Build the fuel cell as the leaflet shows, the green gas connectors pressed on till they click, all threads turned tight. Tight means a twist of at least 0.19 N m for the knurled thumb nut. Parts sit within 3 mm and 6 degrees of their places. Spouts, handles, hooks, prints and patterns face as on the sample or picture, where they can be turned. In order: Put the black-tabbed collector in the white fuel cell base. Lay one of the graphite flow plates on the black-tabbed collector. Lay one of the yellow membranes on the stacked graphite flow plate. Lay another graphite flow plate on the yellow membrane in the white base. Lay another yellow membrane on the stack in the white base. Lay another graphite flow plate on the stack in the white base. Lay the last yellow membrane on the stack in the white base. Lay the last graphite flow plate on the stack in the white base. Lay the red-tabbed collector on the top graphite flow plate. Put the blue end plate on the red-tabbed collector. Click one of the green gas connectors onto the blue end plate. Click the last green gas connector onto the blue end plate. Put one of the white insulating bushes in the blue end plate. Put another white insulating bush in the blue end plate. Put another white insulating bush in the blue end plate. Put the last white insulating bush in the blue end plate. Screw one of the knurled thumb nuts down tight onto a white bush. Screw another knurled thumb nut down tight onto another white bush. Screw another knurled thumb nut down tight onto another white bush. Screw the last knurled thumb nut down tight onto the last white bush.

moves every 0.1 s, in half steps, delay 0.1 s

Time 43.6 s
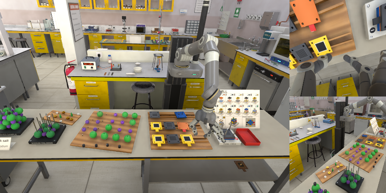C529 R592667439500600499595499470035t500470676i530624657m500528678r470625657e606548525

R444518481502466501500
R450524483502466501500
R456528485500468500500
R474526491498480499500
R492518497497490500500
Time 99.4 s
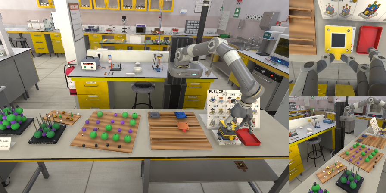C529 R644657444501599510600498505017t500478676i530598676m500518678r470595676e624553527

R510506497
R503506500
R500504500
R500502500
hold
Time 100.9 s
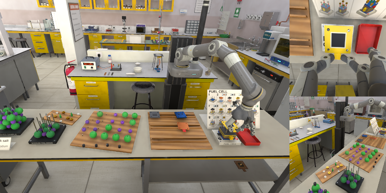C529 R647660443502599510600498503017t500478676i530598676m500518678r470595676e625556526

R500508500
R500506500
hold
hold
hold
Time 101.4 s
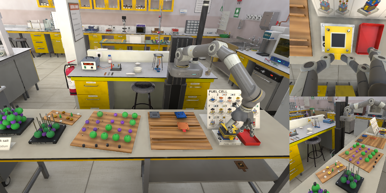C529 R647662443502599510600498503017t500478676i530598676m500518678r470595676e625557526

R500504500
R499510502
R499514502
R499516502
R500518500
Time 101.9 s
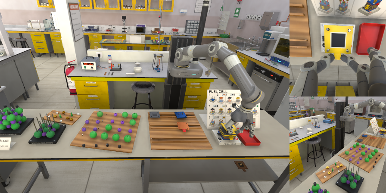C529 R647664444502599510600498503017t500478676i530598676m500518678r470595676e625558526

R500518500
R500516500
R500516500
R500518500
R500516500
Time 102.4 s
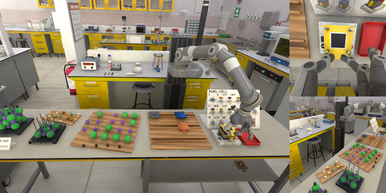C529 R647669444502599510600498503017t500478676i530598676m500518678r470595676e625561525

R500510500
hold
hold
R500498500t500505499i500500499m500493498
R500494500t500502499i500500499m500498499
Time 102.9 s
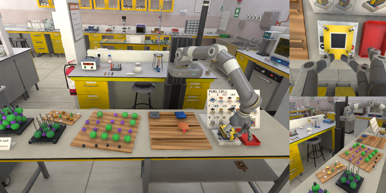C529 R647671444502599510600498503017t500478676i530598676m500518678r470595676e625562524

R499480502t500499500i500501500m500501500
R497460500t500498500i500501500m500502500
R492436504t500496500m500503500
R482422511t500495500m500504500
R451444529500500500500t500488500i500512493m500512500r500514492
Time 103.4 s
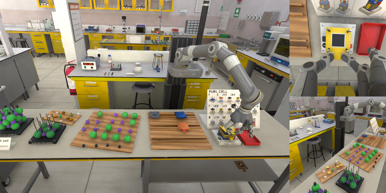C529 R646663444502599510600498503021t500476676i530599675m500521679r470595676e625556526

R422476545498500499500t500481500i500516490m500519500r500517491e476422532
R409498552t500475500i500515490m500525500r500517490e472430531
R409506552499500502500t500475499i500513491m500525499r500516489e467440525
R410512551499500502500i500512491r500512491e462450521
R409512552r500510492e463456520
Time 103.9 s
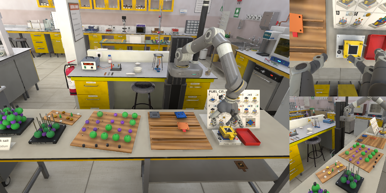C529 R626656455502600508600497503071t500452676i530615665m500546679r470614666e617536534

R409512552500500500500t500496500i500505496m500504500r500505495e463462520
R410512551497500500500i500502498r500503497
R410512551r500502498
R410510551r500505496
R410512551500500500500
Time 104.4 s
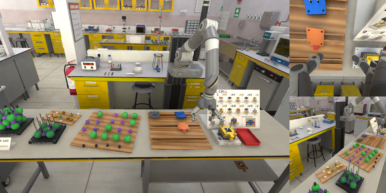C529 R601660470503600506600497503090t500442676i530624658m500556678r470621660e606525540

R411512553498500499500r500503497
R409512552497500500500
R409512552e459486512
R410512551500500500500e459488512
R410512551498500499500e453490513
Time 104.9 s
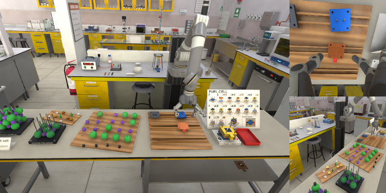C529 R575663484503600504600497504090t500442676i530624657m500556678r470625657e592519543

R409512552497500500500e449490512
R409512552
R412512552499500502500
R412512552497500500500
R409512552
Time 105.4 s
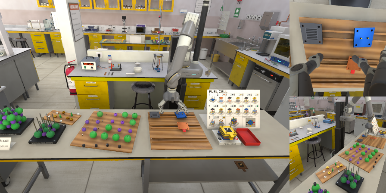C529 R550666499503600502600497504090t500442676i530624657m500556678r470625656e577517547

R412514552
R425522541498500499500
R442526532e457516501
R466524519
R490518507
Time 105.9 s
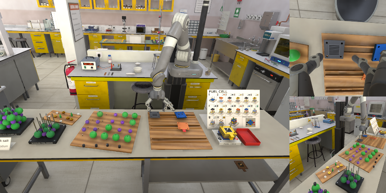C529 R528672511504600500600496505090t500442676i530624657m500556678r470625656e561519550

R499510502
R500504500
R500502500
hold
hold
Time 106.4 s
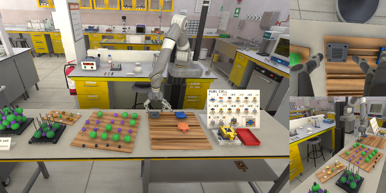C529 R527675512504600500600496504090t500442676i530624657m500556678r470625656e560521549

hold
hold
R500520500
R502540501
R500538500
R500524500
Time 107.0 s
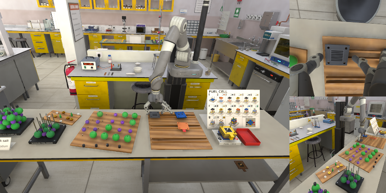C529 R527680512504600501600496504090t500442676i530624657m500556678r470625656e558524547

R502512501
hold
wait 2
R500500500t500508500m500492500
Rt500512500m500488500
Rt500512500m500488500
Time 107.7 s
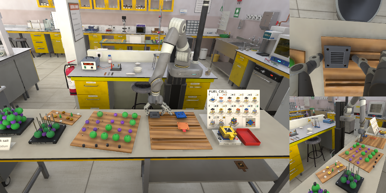C529 R527683512504600500600496504088t500443676i530624657m500555678r470625656e556526545

Rt500511500m500488500
Rt500501500m500496500r500499501
Rt500505499i500495504m500488498r500494505
Rt500510499i500493506m500481497r500493506
Rt500512499i500493506m500481497r500493506
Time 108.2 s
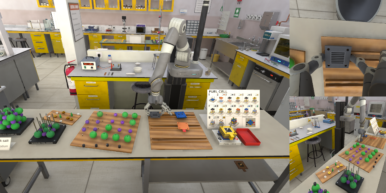C529 R527683512504600500600496504074t500450676i530622659m500547678r470622659e556526545

R500494500t500513498i500492506m500480497r500492506
R500484500i500492506r500492506
R504466498t500513498i500492506r500492506
R515446493i500492505r500492505
R537442480i500492505r500492505
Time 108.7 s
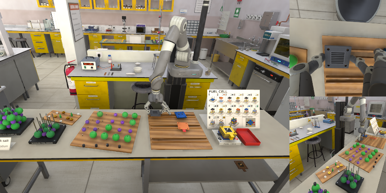C529 R528677512504600500600496504073t500451676i530611668m500546678r470611668e558523547

R565452463i500493504r500492505
R586466451i500492504r500492505e571482495
R594476447
R594484447i500494503
R592486449i500495502r500499500
